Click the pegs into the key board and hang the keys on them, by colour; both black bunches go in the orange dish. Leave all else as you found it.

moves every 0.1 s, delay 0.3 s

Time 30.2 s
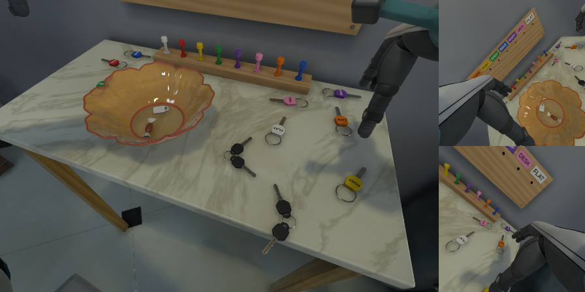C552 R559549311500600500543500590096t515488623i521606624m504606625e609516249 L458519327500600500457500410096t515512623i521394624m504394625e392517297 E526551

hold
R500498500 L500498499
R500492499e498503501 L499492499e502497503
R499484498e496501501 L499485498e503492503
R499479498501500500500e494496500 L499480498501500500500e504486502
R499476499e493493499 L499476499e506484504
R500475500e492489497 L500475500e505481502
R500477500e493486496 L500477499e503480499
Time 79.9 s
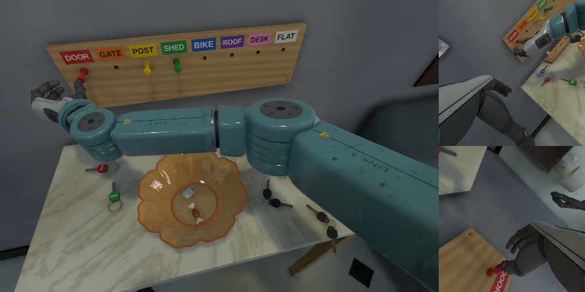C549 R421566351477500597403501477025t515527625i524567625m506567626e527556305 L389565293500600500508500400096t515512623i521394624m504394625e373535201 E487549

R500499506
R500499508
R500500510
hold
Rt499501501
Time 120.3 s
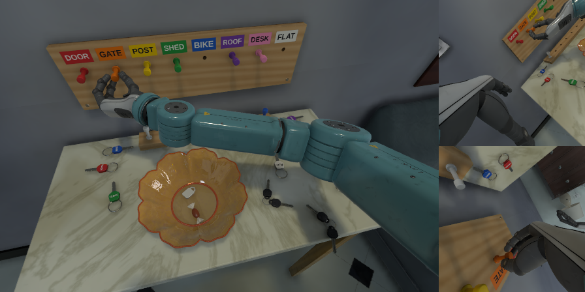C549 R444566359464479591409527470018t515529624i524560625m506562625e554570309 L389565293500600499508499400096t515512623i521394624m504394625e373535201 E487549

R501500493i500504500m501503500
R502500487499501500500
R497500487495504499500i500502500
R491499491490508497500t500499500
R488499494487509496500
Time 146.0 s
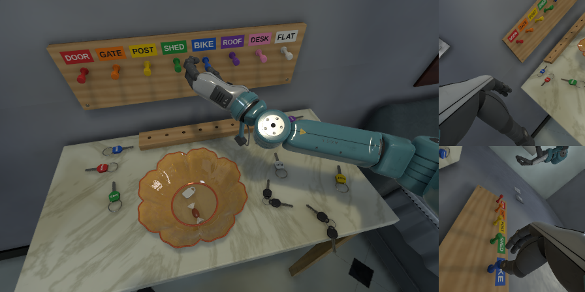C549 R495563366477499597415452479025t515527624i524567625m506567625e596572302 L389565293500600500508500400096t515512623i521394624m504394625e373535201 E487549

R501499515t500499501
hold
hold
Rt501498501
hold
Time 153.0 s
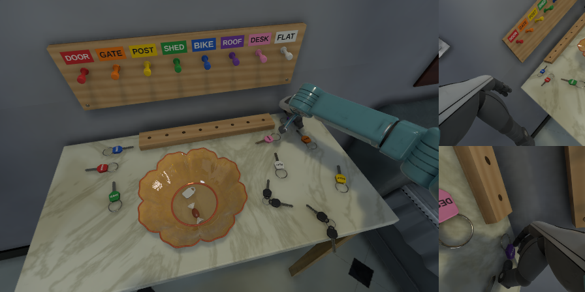C549 R570626391545588517466500594021t516522606i517572607m506544574e598569303 L389565293500600500508500400096t515512623i521394624m504394625e373535201 E487549

hold
Rt500504500i500495500
R501501500i500496500
Ri500496501
Rt500502500i500496500
Rt500499500i500499500
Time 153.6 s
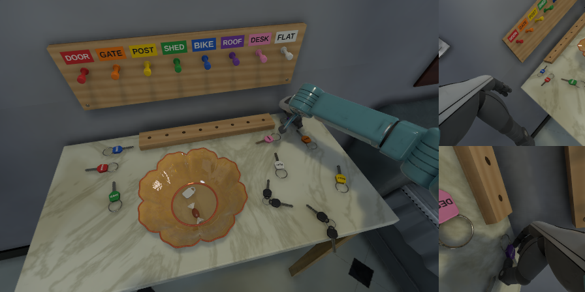C549 R570626391545588517466500594015t517526606i517567607m506544574e598569302 L389565293500600499508500400096t515512623i521394624m504394625e373535201 E487549

Rt500501499i500498499m500500497
hold
R501500499t501503499i501497499m500500497
R500496499m500500497
R500492499500501501500m500500497
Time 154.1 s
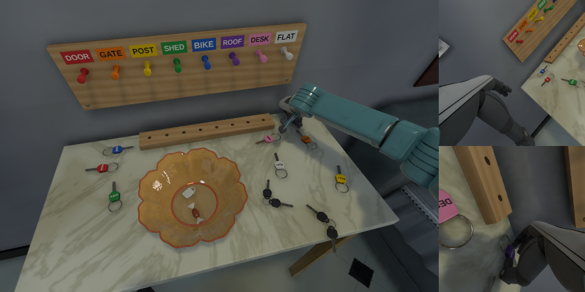C549 R570626391545588517466500594013t517527606i518565607m506544573e598569302 L389565293500600500508500400096t515512623i521394624m504394625e373535201 E487549

R500487493502504505500t500501500m500500497
R501484485504507510500
R499483482506510513500i500497499
R496484483506511515500
R492483485506511515500e516497489
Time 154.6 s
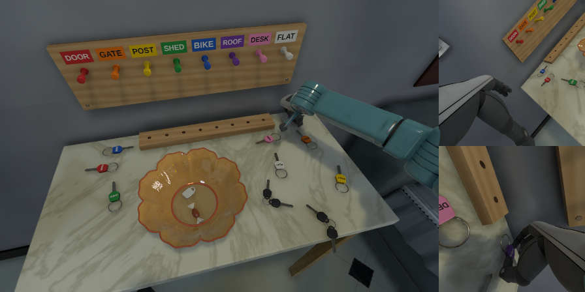C549 R570622389541590516470497595012t518528606i518565607m506544568e603568300 L389565293500600499508499400096t515512623i521394624m504394625e373535201 E487549

R490482486506511515500
R487481486506511515500
R485481487506511514500
R483481488506511514500
R481480488507511515500
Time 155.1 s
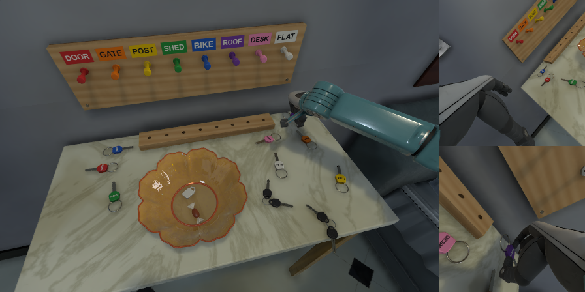C549 R566613380519596521492480598012t518528606i518565607m506544568e611567294 L389565293500600500508500400096t515512623i521394624m504394625e373535201 E487549

R479480489506511515500
R478480490506511515500
R477480491506511514500
R476480492506511514500
R476480493506511515500e486508507
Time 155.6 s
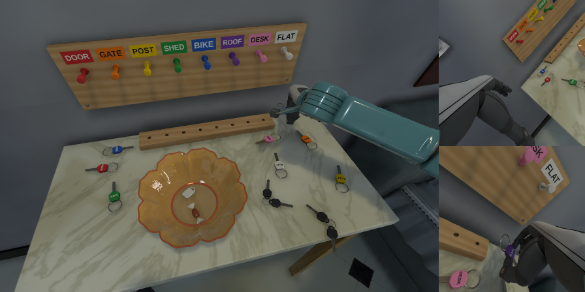C549 R555602374498595530519471594012t518528606i518565607m506544568e610570293 L389565293500600499508500400096t515512623i521394624m504394625e373535201 E487549

R475481493507510515500e484508507
R475481494507510514500
R475482495506511514500
R475483497506511515500
R476484498506511515500
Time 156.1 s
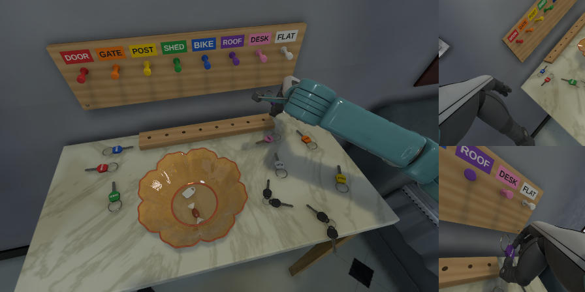C549 R543592371482589542543469585012t518528606i518565607m506544568e604574295 L389565293500600499508499400096t515512623i521394624m504394625e373535201 E487549

R477485498506511515500
R478486499507511514500
R479487501507511514500e474506506
R481489502506511515500
R483490503506511515500
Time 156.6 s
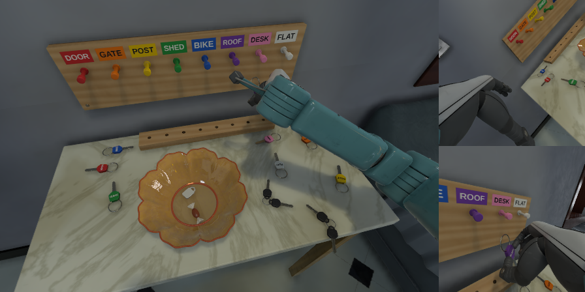C549 R529582369468576556566476571012t518528606i518565607m506544568e590580299 L389565293500600499508499400096t515512623i521394624m504394625e373535201 E487549

R485492503507511514500
R487494504507511514500
R489496506506510514500
R492497507505507511500
R495499506503504506500
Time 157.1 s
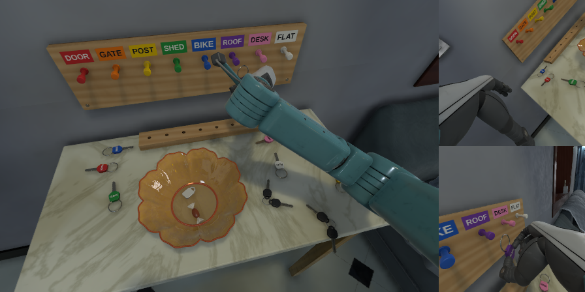C549 R519576371463558573585490551012t518528606i518565607m506544568e574585300 L389565293500600499508499400096t515512623i521394624m504394625e373535201 E487549

R498500503501502502500
hold
hold
hold
hold
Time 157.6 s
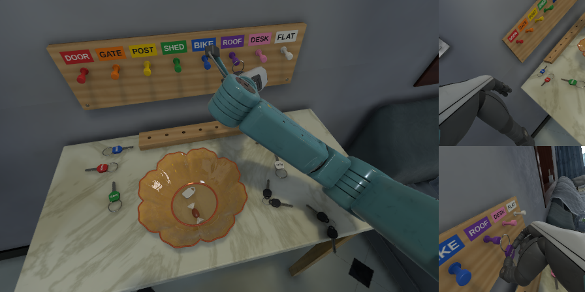C549 R516574374463548579591500542012t518528606i518565607m506544568e569586300 L389565293500600499508500400096t515512623i521394624m504394625e373535201 E487549

R499499506
R498498511
R496499515
R496500517500500501500e495493506
R496501516e496493506
R497501514t498501499
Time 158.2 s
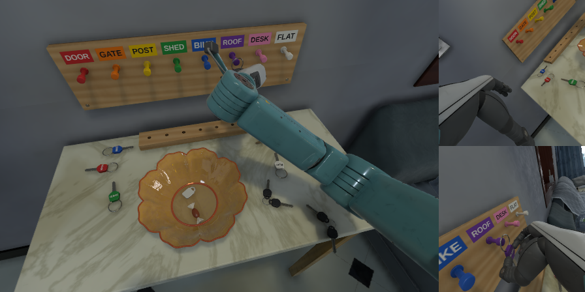C549 R515574377463548579591500542012t518528606i518565607m506544568e568585301 L389565293500600499508500400096t515512623i521394624m504394625e373535201 E487549

R498503509
R499504506t499500499i500498499
R500504503t501500500i500499500
R500503501i500501500
Rt501499500
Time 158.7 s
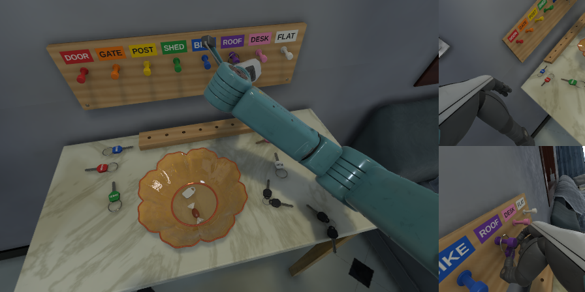C549 R513575384463548579591500542012t516528606i518565608m506544568e565582303 L389565293500600500508500400096t515512623i521394624m504394625e373535201 E487549

Rt500498500i500502500
Rt500496501i500503500
Rt499495500i499505500m500500501
Rm500500504
Rm500500505
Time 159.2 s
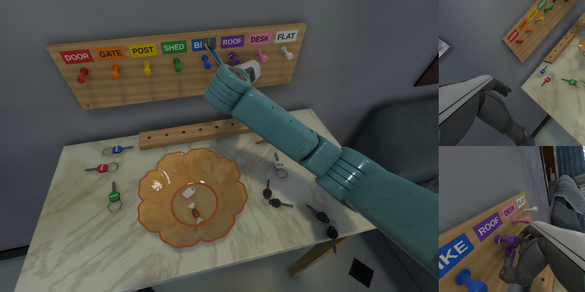C549 R513576384463548579591500542014t517526606i517567608m506544568e565582303 L389565293500600500508500400096t515512623i521394624m504394625e373535201 E487549

Rm500500505
hold
Rt500501500
hold
hold
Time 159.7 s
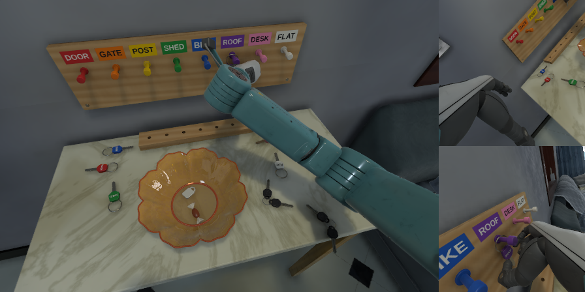C549 R513576384463548579591500542021t516522606i517571608m506543573e565582303 L389565293500600499508500400096t515512623i521394624m504394625e373535201 E487549

hold
hold
hold
hold
hold
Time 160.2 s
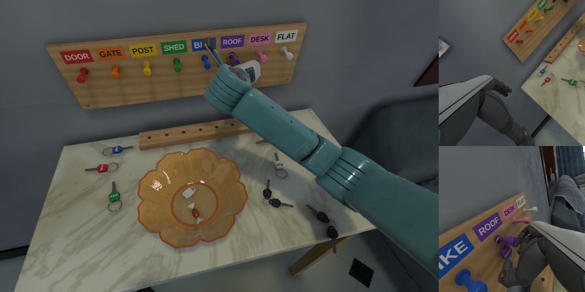C549 R513576384463548579591500542020t517522606i517571608m506543574e565582303 L389565293500600499508500400096t515512623i521394624m504394625e373535201 E487549

hold
hold
R502500492
R505501485500500499500
R512507481497500498500
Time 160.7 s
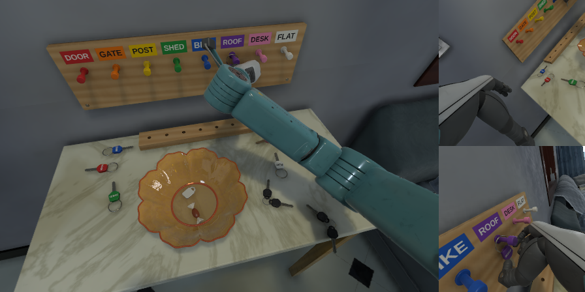C549 R513576384463548579591500542020t517522606i517571608m506543574e565582303 L389565293500600499508500400096t515512623i521394624m504394625e373535201 E487549

R520513481494499496500
R531521486490499493500e529505492
R539527490487498491500e535501492
R543530493486498491500e535500491
R544529493485499491500e533500490
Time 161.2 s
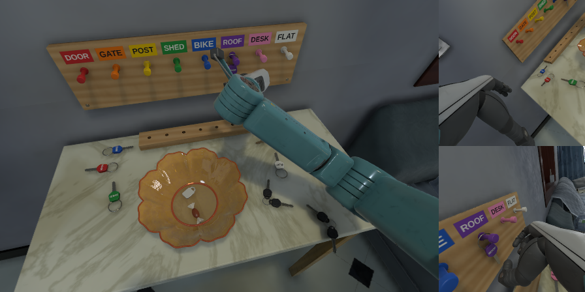C549 R520580376464554576590499543020t517522606i517571608m506543574e571586300 L389565293500600500508500400096t515512623i521394624m504394625e373535201 E487549

R545527493484500491500e530498490
R545526492484500492500e529496490
R545525490484500492500e528494490
R546524489483501493500e527494490
R546523487483502493500e525493489
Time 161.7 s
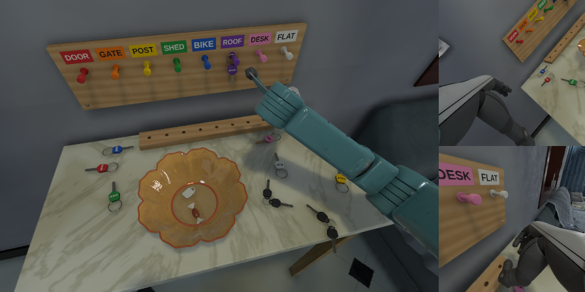C549 R546597371475579555589496546020t517522606i517571608m506543574e592586294 L389565293500600500508500400096t515512623i521394624m504394625e373535201 E487549

R545522486484502494500e524493489
R540522485485502495500e521494489
R534522487487502496500
R522517492491501497500
R510512496
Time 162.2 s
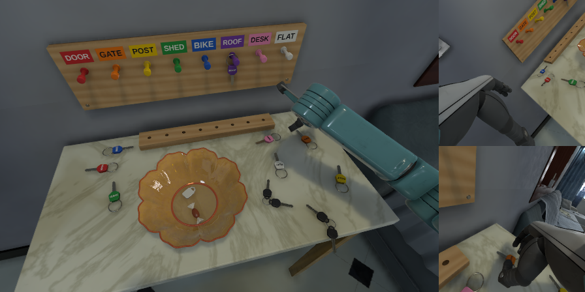C549 R570610363486594530590499545020t517522606i517571608m506543574e605582288 L389565293500600499508500400096t515512623i521394624m504394625e373535201 E487549

R503506499499501499500
hold
R499500500500500500500
hold
R500500500
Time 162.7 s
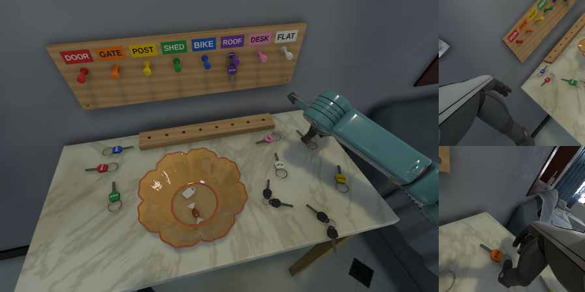C549 R576616361490597522590500543020t517522606i517571608m506543574e607582286 L389565293500600499508500400096t515512623i521394624m504394625e373535201 E487549

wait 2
R498510506
R496520511
R496522511
R497517508500500500500t500502500i500497500
R498512505t501505500i501495500
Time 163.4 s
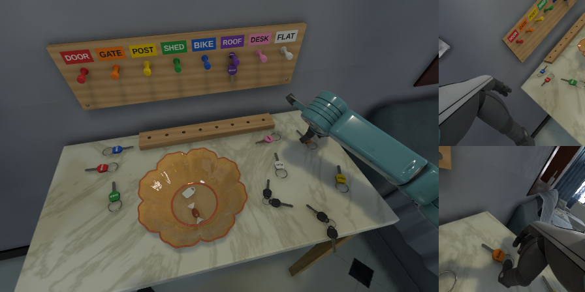C549 R575620363490597522590500543020t517522606i517571608m506543574e605583287 L389565293500600500508500400096t515512623i521394624m504394625e373535201 E487549

R499508503i501495500
R500504501i501495500
R500503500t500502500i500495500
Ri500495500
Rt500498500i500499500
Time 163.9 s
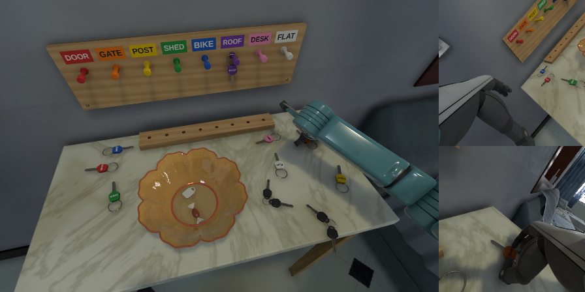C549 R575626366490597522590500543014t517527606i518567608m506543574e603585287 L389565293500600499508500400096t515512623i521394624m504394625e373535201 E487549

Rt500500499i501498498m500500498
Rt500501499m500500497
Rt500504499i500496499m500500497
Rm500500497
R500500500m500500497
R500496500t500502500m500500497
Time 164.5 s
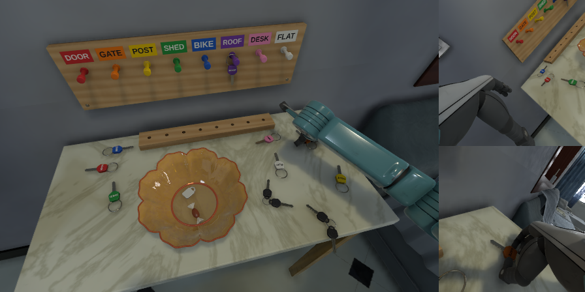C549 R575626366489597522590500543012t517527606i518564607m506544572e603585287 L389565293500600499508500400096t515512623i521394624m504394625e373535201 E487549

R500492500500499499500t500501500m500500497
R497487500502495496500i501497499
R494485499503491491500t500500499
R490485499504488488500m500500501
R487487498504487488500e503494503
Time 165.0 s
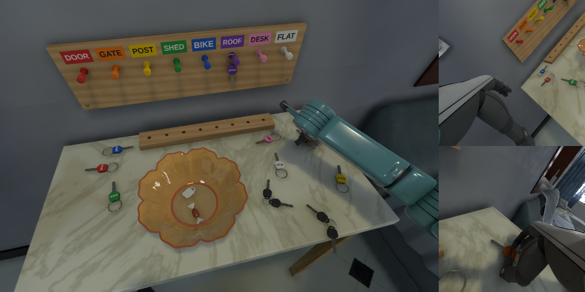C549 R574624366490597522589499545011t518528607i518564608m506544567e603585287 L389565293500600499508499400096t515512623i521394624m504394625e373535201 E487549

R484488497504487488500
R482487497505486487500
R479487497505486487500
R477487497504487488500
R474487496504487488500
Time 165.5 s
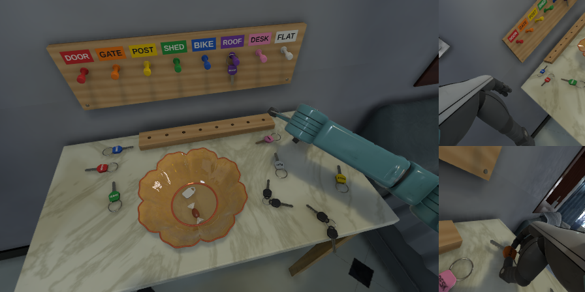C549 R569617365504596528577479561011t518527606i518564608m506544568e604583289 L389565293500600500508500400096t515512623i521394624m504394625e373535201 E487549

R471487496504487487500
R470486496504487487500
R469487495504486488500e489497510
R467487495504486488500e488496511
R465486495505487488500e484498511
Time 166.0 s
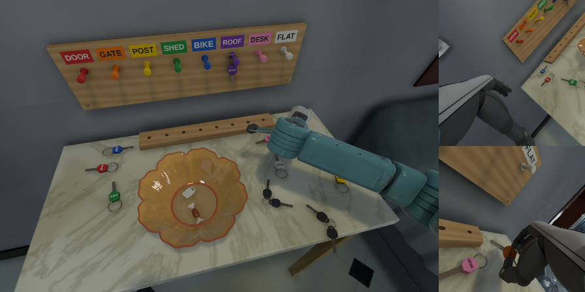C549 R557610363518590539552458574011t518527606i518564608m506544568e600583292 L389565293500600499508499400096t515512623i521394624m504394625e373535201 E487549

R464486495505487487500e482499511
R463487495504486487500e482498511
R462487495504486488500e481497511
R461486495504487488500e480496511
R461486495504487487500e478495511
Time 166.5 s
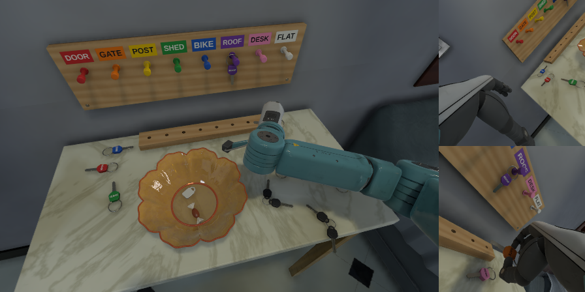C549 R539602361527581552521442579011t518527606i518564608m506544568e592582297 L389565293500600499508499400096t515512623i521394624m504394625e373535201 E487549

R460487495504486487500e479495510
R460488495504486488500e479494510
R460487496504487488500e478493510
R460487496504487488500e478491509
R463489496504487489500e480491508
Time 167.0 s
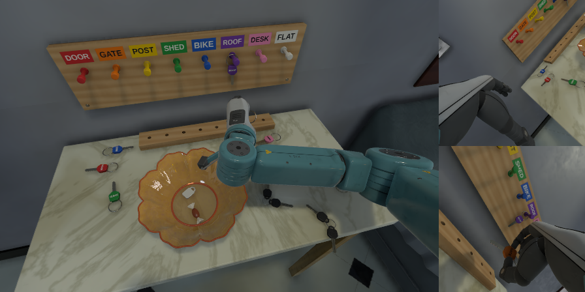C549 R519595359530570565487436575011t518527606i518564608m506544568e581579303 L389565293500600499508500400096t515512623i521394624m504394625e373535201 E487549

R476493497503491493500
hold
hold
R501500500
hold
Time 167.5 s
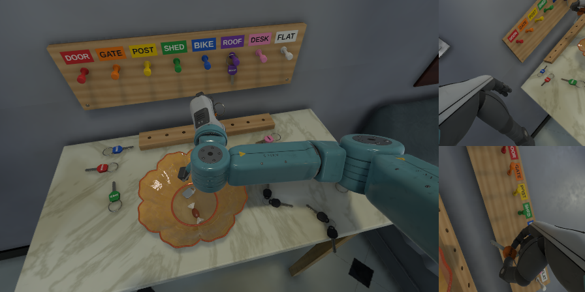C549 R500589357528559576458436564011t518527606i518564608m506544568e571576307 L389565293500600499508499400096t515512623i521394624m504394625e373535201 E487549

hold
R484495498502495495500
R468491497503489489500
R460488496504486487500
R462489497504486487500e481485507
R463490497504487488500e482484507
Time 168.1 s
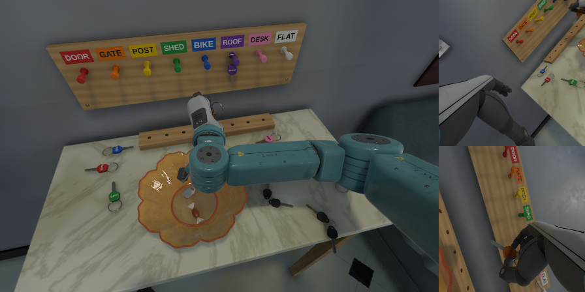C549 R497588356527557578455436562011t518527606i518564608m506544568e569575307 L389565293500600499508500400096t515512623i521394624m504394625e373535201 E487549

R464490497504486488500e483485506
R465491497504486487500e485485506
R467490499505486487500e486484505
R469491499505486488500e488484505
R471492499504486488500e489483504
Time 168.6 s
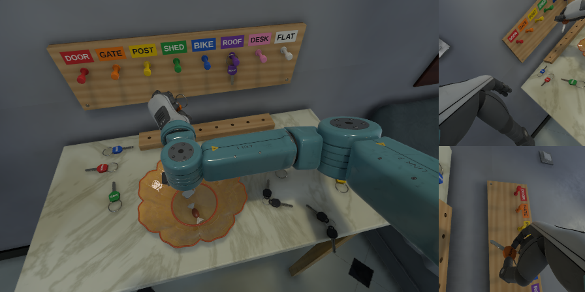C549 R477582355518545587427446543011t518527606i518564608m506544568e559568311 L389565293500600499508499400096t515512623i521394624m504394625e373535201 E487549

R473493500504487487500
R474492500504486488500
R477494501504486488500
R479495502504486487500
R481495502504486487500i500497498
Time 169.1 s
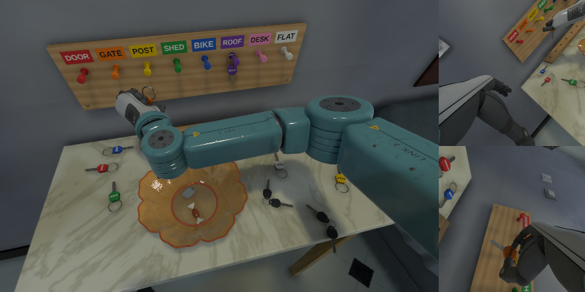C549 R458576355504533594408465516011t518527606i518564608m506544568e551558313 L389565293500600500508500400096t515512623i521394624m504394625e373535201 E487549

R484495503504487488500
R487496504504487488500t500501500
R490497505504487488500
R493498506503490491500e500480502
R496499506501494495500
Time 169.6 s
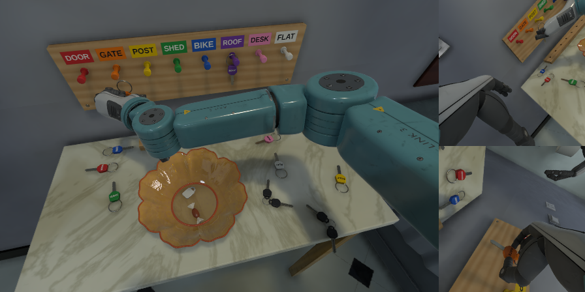C549 R448574356489527596401485492011t518527606i518563608m506544568e549550315 L389565293500600499508500400096t515512623i521394624m504394625e373535201 E487549

R498499503500497498500
R499500501500499499500
hold
hold
hold
